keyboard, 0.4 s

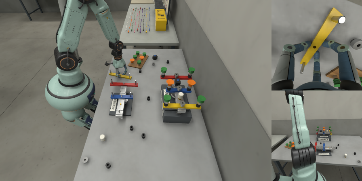R -143 708 847, 1 100 0, 32 0 95, 34, tips 0 -27 147, 23 13 146, -18 11 147. Base. Camera 723, -2 73 69, 100 3 0

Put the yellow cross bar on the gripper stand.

> x20 thumb 0 7 -2 index -10 -6 -4 middle 8 -4 -5
